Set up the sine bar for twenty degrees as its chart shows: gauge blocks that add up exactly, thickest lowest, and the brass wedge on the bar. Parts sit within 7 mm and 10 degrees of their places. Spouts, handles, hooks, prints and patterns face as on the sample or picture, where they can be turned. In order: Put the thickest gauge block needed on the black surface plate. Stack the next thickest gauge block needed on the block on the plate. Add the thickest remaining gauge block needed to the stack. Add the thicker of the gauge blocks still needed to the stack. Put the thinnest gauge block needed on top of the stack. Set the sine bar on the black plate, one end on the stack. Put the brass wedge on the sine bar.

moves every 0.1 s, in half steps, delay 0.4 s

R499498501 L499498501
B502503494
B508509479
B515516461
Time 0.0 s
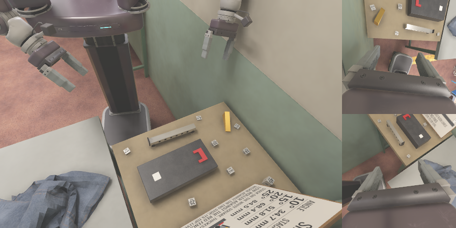C554 R428606357565573480497475403094e382499392 L546608396487590458409473469094e518498430

R501502496 B521522448
B523524443
B521523446
B515517459
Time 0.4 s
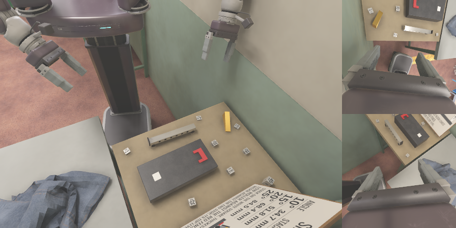C554 R425605355564573476491475404094e383499392 L546607387485590459407473474094e521498422

B508509477
hold
hold
hold
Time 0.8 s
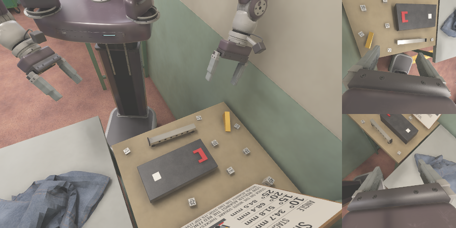C554 R422606345559574467477476406094e385499390 L547609359478590463405472488094e525498399

hold
hold
hold
hold
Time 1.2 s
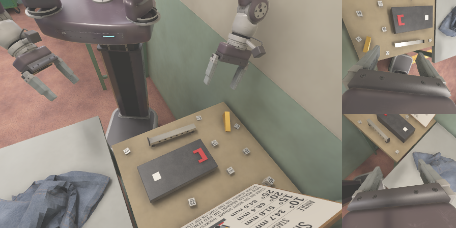C554 R420606347559573466476475406094e384499390 L545607359478590462404473490094e525498398

hold
hold
L497498503
R499500501 L499500501
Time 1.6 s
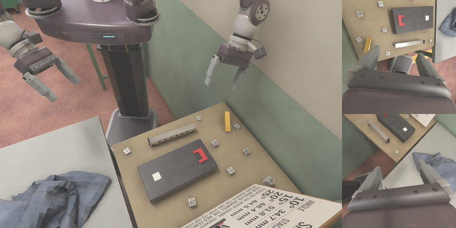C554 R421606346559573466476476406094e385499390 L546608358478590462404472490094e525498397

R499506501e500508500 L499506501e500508500
R499518501e500520500 L499516501e500520500
R499530501e500532500 L499528501e500532500
R497540503e501542499 L499540501e501542499
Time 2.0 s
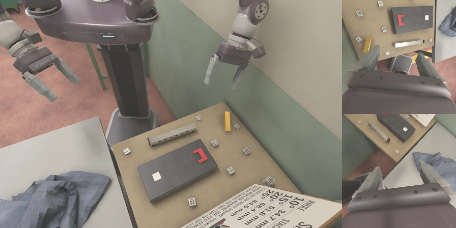C554 R421606346559573466476476406094e385499390 L545608359478590462404472490094e525498397

R497550503e500550494 L497550503e504550499
R499554501e500554494 L497552503e504552499
R499550501e500550497 L497548500e501548499
R499544501e500546500 L497544500e500546500
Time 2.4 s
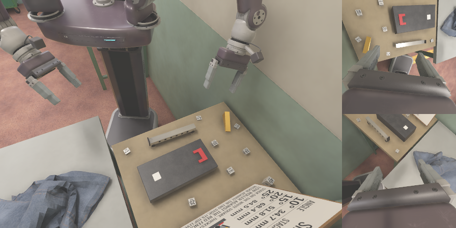C554 R421612346559573466476476406094e385505390 L545614358478590462404473490094e525505397

R496540501e500544503 L497540503e500544500
R497542503e500544503 L497540503e500544500
R499542501e500544500 L499540501e500544500
R499542501e500544500 L499540501e500544500
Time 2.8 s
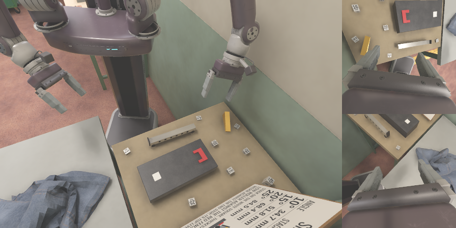C554 R421623346559573466476476406094e385516389 L545626358478590462404472490094e526515397

R499540501e500542500 L499540501e500542500
R497538500e500540500 L499538501e500542500
R499540501e500542500 L499540501e500542500
R499540501e500542500 L499540501e500542500
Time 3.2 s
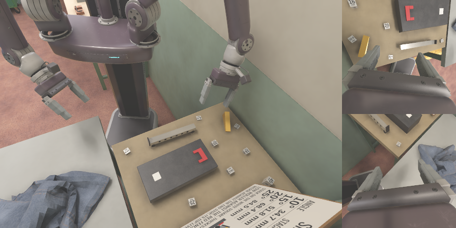C554 R421633346559573466476476406094e385526389 L545635358478590462404472490094e526525397

R499540501e500542500 L497540503e500542500
R497542503e500542500 L497540503e500542500
R497536503e500538503 L499534501e499540501
R499526501e500530508 L499524501e493532504
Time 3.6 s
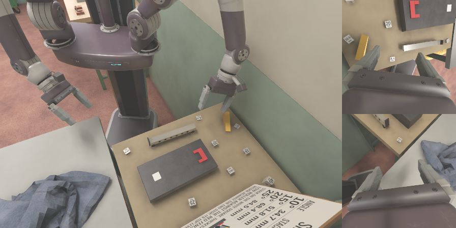C554 R421642346559573466476476406094e385534389 L545644358478590462404473490094e526533397

R499514501e500518508 L499512501e494520503
hold
hold
hold
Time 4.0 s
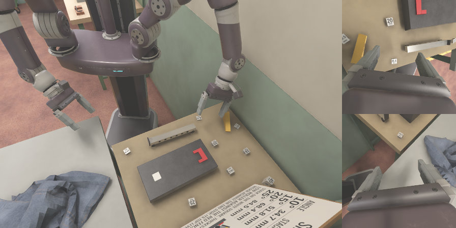C554 R421649346559573466476475406094e385542390 L545651358478590462404472490094e525542397

hold
hold
R497496497501504499460 L491496495500498497460
R496492490501508499460 L483494486501496493460
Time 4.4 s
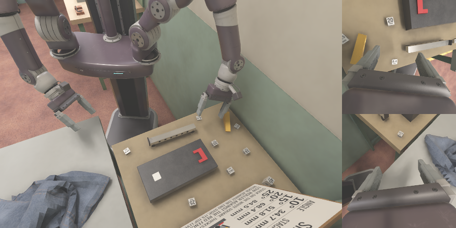C554 R421650346559573466476476406094e385543390 L545652358478590462404472490094e525542398

R490484482503514497460 L470486471501492484464
R487474473506522494482 L460480458501488479500
R485468466507530493500 L451472453501486476500
R484462459507534493500 L443470453499482472500
R482460458508536491500 L443470464497478472500
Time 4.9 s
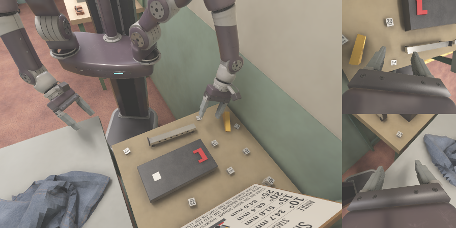C554 R421649344558573464472477407054e384542391 L543651356482591463404476487046e520540396

R482460458508536491500 L446474478495476473500
R482462461508536491500 L457486495497474477500
R482460461507536493500 L470500508497472483500
R482460461507536493500 L499518510497472494500
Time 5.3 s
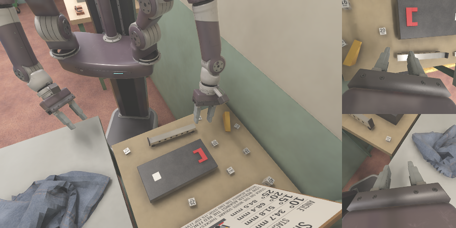C554 R418642336553573456451484414046e384538394 L533646346505593463403495476046e504533393

R484462459507536493500 L528532502494476503500
R487466462508532494500 L561536489487482504500
R488470469507526496500 L583528480482488502500
R490478479504518496500 L586516483480492498500
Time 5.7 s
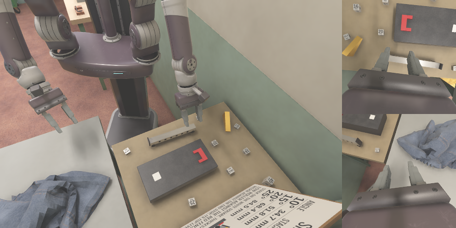C554 R414634328545573448430492429046e385534396 L526645345526590464410509458046e491537398

R493486487503512497500 L575506489482494496500
L554500493486496495500
L534498497
L516498501496498499500
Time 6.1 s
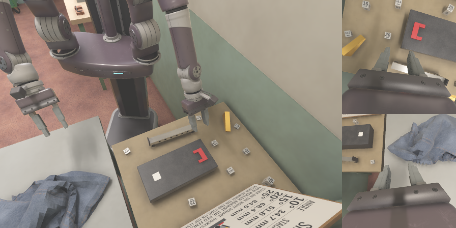C554 R411627320536574443416499446046e385531397 L539652342528587459416502446046e497548398

L504498501
L499496501499500499500
L499496501
hold
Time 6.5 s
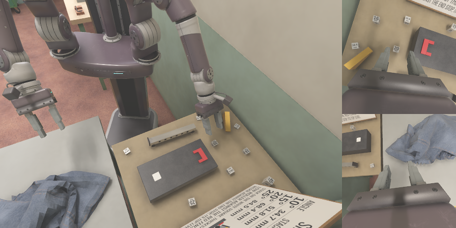C554 R411626319535574443414501449046e386531397 L550652341532582453417500444046e500552399

hold
R497498503
hold
hold
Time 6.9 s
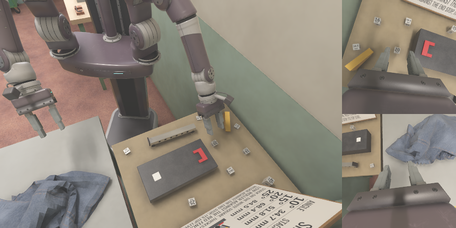C554 R411626319535574443414500449046e386531397 L550652341532582452417500444046e499553400

hold
L500504500
L501512499500502500500
L503528494500506500500
L505542491500508500500
L508550489500508500500
L510552487500506500500
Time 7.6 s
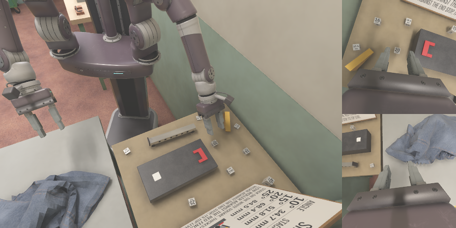C554 R411626319535574443414500449046e385531397 L550653341532582453417500444046e500554399

L510550487499504499500
L508542489
L504530493
L501518496e508516491
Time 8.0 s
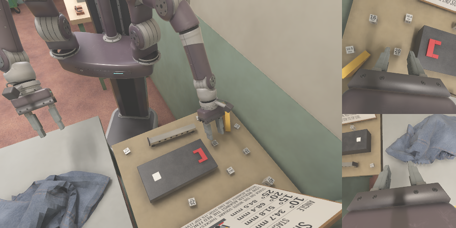C554 R411626319535574443414500449046e385531397 L552663338529582451414500449046e504563396

L501508499e507506493
hold
hold
L497496503500500500460
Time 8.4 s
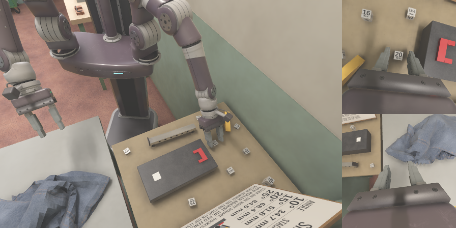C554 R411626319535574443414500449046e385530397 L554671336529582451414500450046e506570394

L497496503500500500460
L499498501500500500472
hold
hold
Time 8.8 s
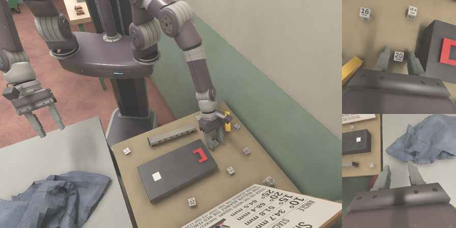C554 R411626319535574443414500449046e386530397 L554672335529582450414500450043e506571394

hold
L499488501
L499474501500502500500
L496450499
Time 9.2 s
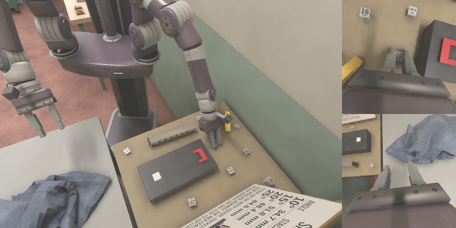C554 R411626319535574443414500449046e386530397 L554672335529582451414500450021e506571394

L489432495
L473420485500502500500
R497498503 L456422474
L434440462500504500500
L417462451
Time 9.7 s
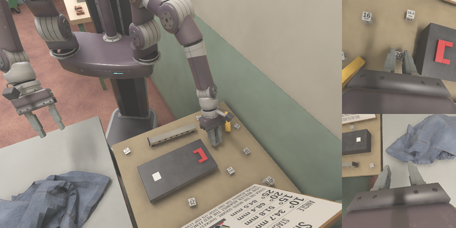C554 R411626319535574443414500449046e386530397 L553665335528582450413500450021e505562394

L408482445
L406494442499502501500
L403500442499504501500
L404502444
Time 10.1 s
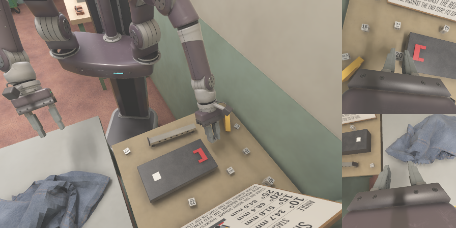C554 R411626319535574443414500449046e386530397 L543652329528582450412501452021e498552393

L404502444499504501500
L403504442
L404502444
L407502447499502501500
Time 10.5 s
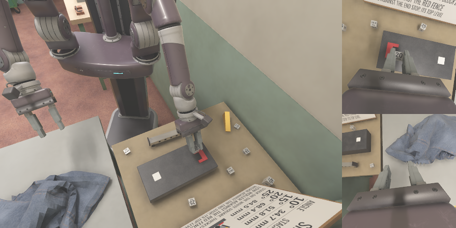C554 R411626319535574443414500449046e386530397 L524651316527582450412501453021e489553388

L421506455499504501500
L440510464
L464514479
L484518493
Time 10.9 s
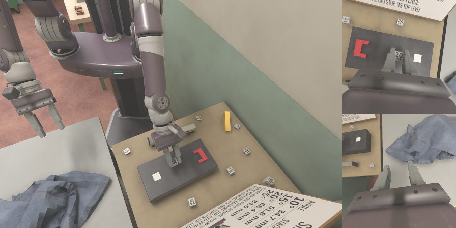C554 R411626319535574443414500449046e386530397 L504652304527582450411500454021e481556380

L496512501
hold
hold
L503502503
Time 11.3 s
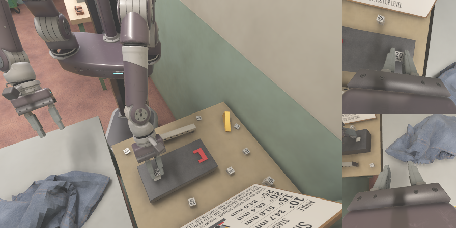C554 R410626319535574443414500449046e385530397 L494655297526582449411500455021e477560376

L503508503
L504512504
R500498503 L504514504
L501512504499500499500
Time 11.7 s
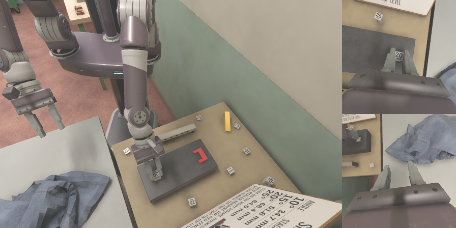C554 R410626319535574443414500449046e385530397 L493656297525582449411500455021e477561376

L500508503499500499525
hold
hold
hold
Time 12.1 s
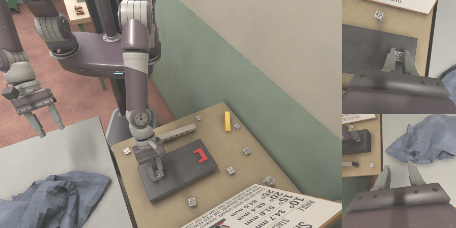C554 R410626319535574443414500449046e385530397 L494659297525582449411500455021e478564376

hold
hold
L499488504
L500476508500498500500
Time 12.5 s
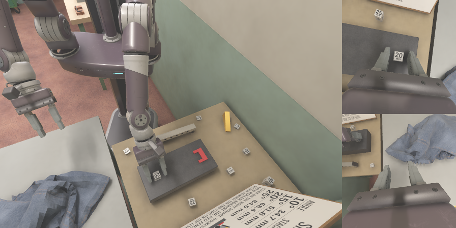C554 R410626319535574443414500449046e385530397 L494660297526582449411500455046e478565376

L507460515
L522452524499498499500
L550460532
L576476537499498499500
L594490538499498499500
L600498538499498499500
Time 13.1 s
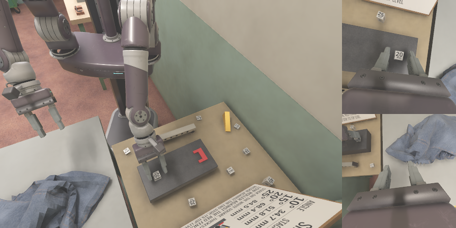C554 R410626319535574443414501449046e385530397 L495655299526582449411500455046e478559380

L603500538499498499500
L601500539497498497500
L601500539
L601498539500496497500
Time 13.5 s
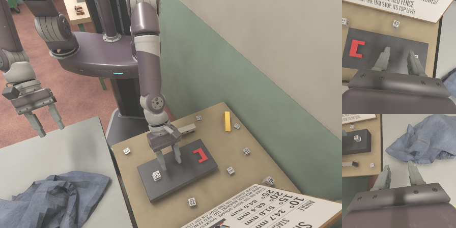C554 R411626319535574443414501449046e385530397 L512651307527581448411500454046e486556385

L601498539500496497500
L601500539497496497500
L601500539
L600500540497498497500
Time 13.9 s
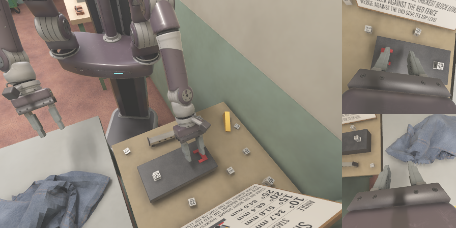C554 R411626319535574443414501449046e385530397 L533651315528580447412500453046e495556388

L601498539
L600500538500498497500
L598500536500496497500
L594504535497496497500
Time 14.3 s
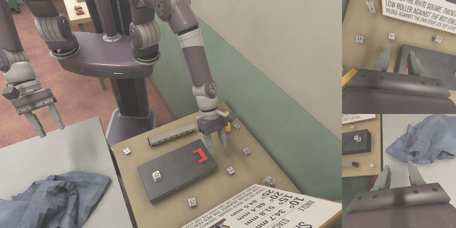C554 R411626319535574443414501449046e385530397 L554651323530579446413500451046e507557390

L575518523
L553532509
L528532499
L511522494
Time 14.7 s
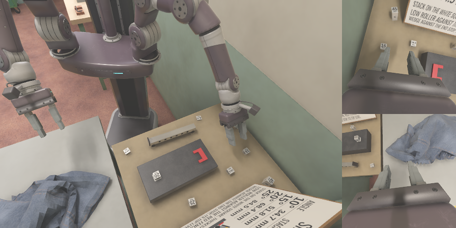C554 R411626319535574443414500449046e385530397 L575652331531578446413500450046e520559392

L501510496
hold
hold
L497498500
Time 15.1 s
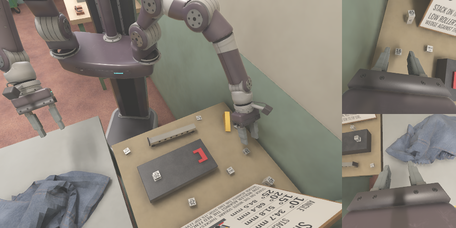C554 R411626319535574443414500449046e385530397 L585658332532577445414500449046e526565391

hold
L497500500
L499506496
L500518492499500499500
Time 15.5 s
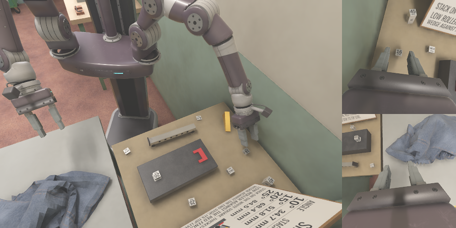C554 R411626319535574443414500449046e385530397 L585659332532577445414500449046e526566390

L503530486
L502536483
L504538484
L504532490497500500500
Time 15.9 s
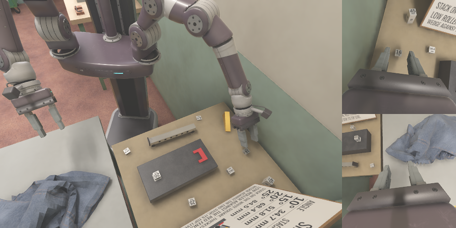C554 R411626319535574443414500449046e385530397 L585661331533577445414500449046e526568389

L503524494
L501512499
L500502500
hold
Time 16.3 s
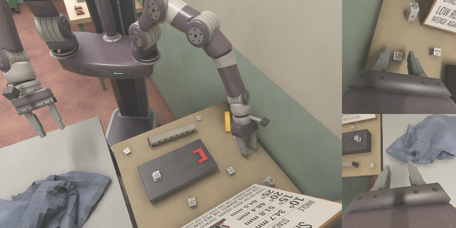C554 R411626319535574443414500449046e385530397 L587669327533577445414500449046e528576387

hold
L499496501500500500460
L499496501500500500460
L499498501500500500463
hold
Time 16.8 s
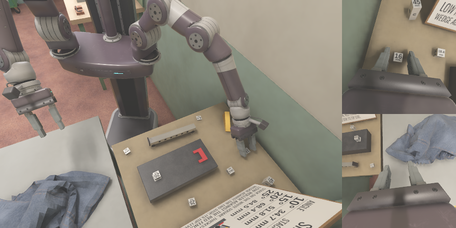C554 R411626319535574443414500449046e385530397 L587672327533576444414500449046e528578387

hold
hold
L499488501
L496474501
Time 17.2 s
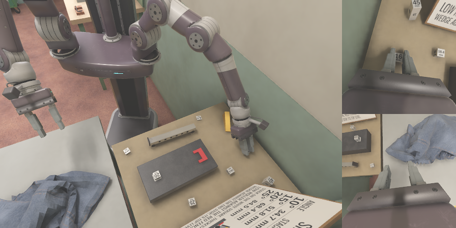C554 R411626319535574443414500449046e385530397 L587671327533576444414500449021e528578386

L490450499
L480432495500502500500
L459428488500504500500
L435438481
L413456472500502500500
